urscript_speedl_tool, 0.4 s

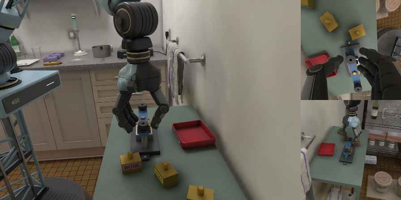R -37 295 553, 0 100 0, -98 0 21, 44, tips 0 -35 176, 30 33 178, 0 33 178, -30 33 178. Camera 403, -2 38 92, 100 5 0

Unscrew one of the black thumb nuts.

speedl(in_tool([0.000, -0.005, -0.001, 0.00, 0.00, -0.01]), a=5)
rq_move(217)
set_thumb([0.000, 0.030, 0.000])
set_index([0.000, -0.031, 0.000])
set_middle([0.000, -0.031, 0.000])
set_ring([0.000, -0.031, 0.000])
